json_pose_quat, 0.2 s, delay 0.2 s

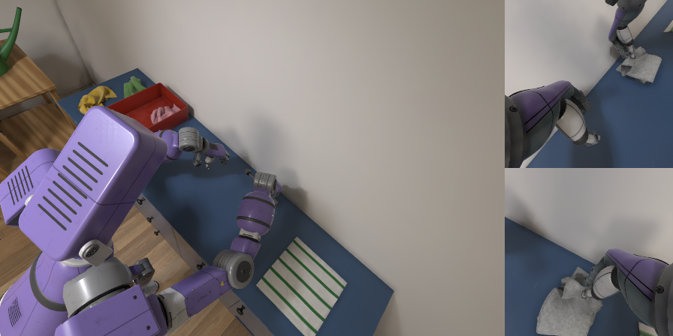R 654 -13 65, -18 -1 -98, 98 7 -18, 0, tips 14 37 126, 22 52 126, 2 53 125, -13 48 122. L 544 200 103, 0 0 -100, -98 17 0, 46, tips 15 -17 124, 21 -77 125, 4 -77 125, -13 -78 122. Base. Camera 218 -275 1000, 42 36 -83, 81 -57 16
{"right": {"position": [0.654, -0.013, 0.065], "rotation": [0.061, -0.677, -0.731, 0.066], "gripper": 0.000, "thumb": [0.014, 0.037, 0.126], "index": [0.022, 0.052, 0.126], "middle": [0.002, 0.053, 0.125], "ring": [-0.013, 0.048, 0.122]}, "left": {"position": [0.544, 0.200, 0.103], "rotation": [0.001, -0.642, 0.766, 0.000], "gripper": 0.046, "thumb": [0.015, -0.017, 0.124], "index": [0.021, -0.077, 0.125], "middle": [0.004, -0.077, 0.125], "ring": [-0.013, -0.078, 0.122]}, "base": [0.000, 0.000, 0.000]}

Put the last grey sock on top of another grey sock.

{"right": {"position": [0.663, -0.014, 0.047], "rotation": [0.062, -0.687, -0.721, 0.066], "thumb": [0.020, 0.078, 0.105], "index": [0.019, 0.029, 0.115], "middle": [0.005, 0.043, 0.120], "ring": [-0.013, 0.047, 0.122]}, "left": {"position": [0.544, 0.200, 0.102], "thumb": [0.015, -0.016, 0.124]}}
